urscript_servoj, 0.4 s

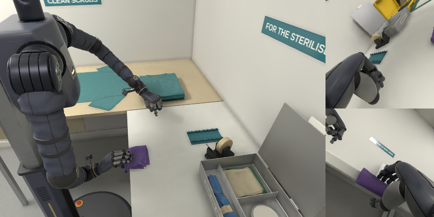R joints -3 9 -87 52 -102 -104 136, 272 -63 839, 93 -6 -35, 35 -2 94, 50, tips 15 14 125, 21 79 126, 4 79 125, -13 80 122, -28 82 110. L joints 41 56 -85 97 -41 5 93, 470 152 920, 21 -31 -93, -53 76 -37, 0, tips 21 -44 80, 17 -48 125, 6 -44 74, -10 -40 66, -22 -39 60. Torso joints 881. Base. Camera 236 -794 1611, 23 80 -56, 96 -28 -1
servoj([-0.0525, 0.1627, -1.5206, 0.9066, -1.7864, -1.8218, 2.3698]) # right
rq_move(122) # right
set_thumb([0.015, 0.014, 0.125]) # right
set_index([0.021, 0.079, 0.126]) # right
set_middle([0.004, 0.079, 0.125]) # right
set_ring([-0.013, 0.080, 0.122]) # right
set_little([-0.028, 0.082, 0.110]) # right
servoj([0.7137, 0.9748, -1.4817, 1.6893, -0.7075, 0.0843, 1.6278]) # left
rq_move(255) # left
set_thumb([0.021, -0.044, 0.080]) # left
set_index([0.017, -0.048, 0.125]) # left
set_middle([0.006, -0.044, 0.074]) # left
set_ring([-0.010, -0.040, 0.066]) # left
set_little([-0.022, -0.039, 0.060]) # left
set_torso([0.881])
set_base([0.000, 0.000, 0.0000])

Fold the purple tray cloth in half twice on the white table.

servoj([-0.0408, 0.1780, -1.5179, 0.9420, -1.7900, -1.8142, 2.3533]) # right
rq_move(124) # right
set_thumb([0.015, 0.015, 0.125]) # right
set_index([0.016, -0.048, 0.125]) # left
set_base([0.000, 0.000, -0.0001])
